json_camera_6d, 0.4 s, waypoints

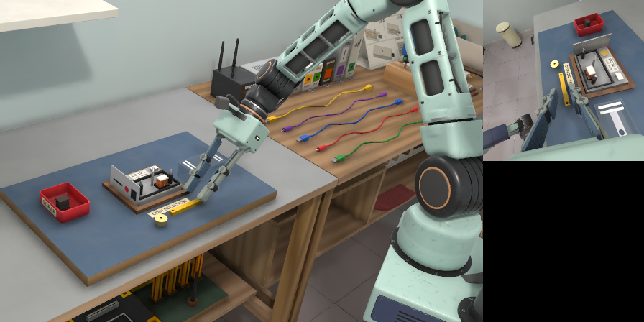R -88 55 1253, -58 82 -7, -70 -45 55, 28. Camera 757, 15 -85 -50
{"arm": {"position": [-0.088, 0.055, 1.253], "rotation": [-0.415, -0.361, -0.835, -0.705, -0.453, 0.546], "gripper": 0.028}}

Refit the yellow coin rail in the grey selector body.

{"arm": {"position": [-0.092, 0.069, 1.261], "rotation": [-0.416, -0.359, -0.836, -0.705, -0.453, 0.546], "gripper": 0.028}}
